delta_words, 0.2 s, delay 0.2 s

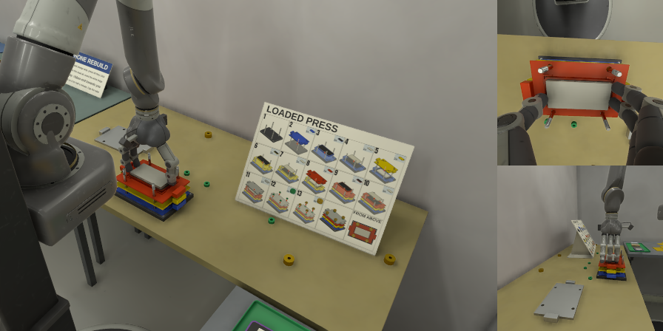R -226 700 929, 0 100 1, -84 0 54, 111, tips 0 -71 176, 30 64 178, 0 64 178, -30 113 166. Base. Camera 794, 4 58 81, 100 -7 0

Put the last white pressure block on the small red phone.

R down 1 tipaway 0 open 8t500496500i500504500m500504500r500500500 B500500500
